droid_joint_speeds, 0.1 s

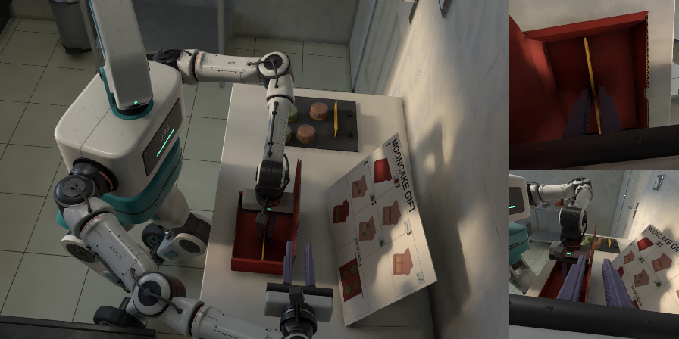R joints 89 31 -63 30 145 -111 -82, 554 -180 275, -25 93 -26, 97 26 0, 30. L joints 104 6 -105 87 105 -78 2, 436 -26 37, 0 0 -100, -96 -26 0, 16. Torso joints 256. Base. Camera 613 -734 1256, -18 58 -79, 94 34 4

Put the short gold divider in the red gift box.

[0.01, -0.02, -0.01, -0.05, -0.01, -0.02, -0.01, 0.77, 0.18, 0.18, 0.19, 0.11, 0.14, -0.20, -0.04, 0.79, 0.000, 0.000, 0.000, 0.00]
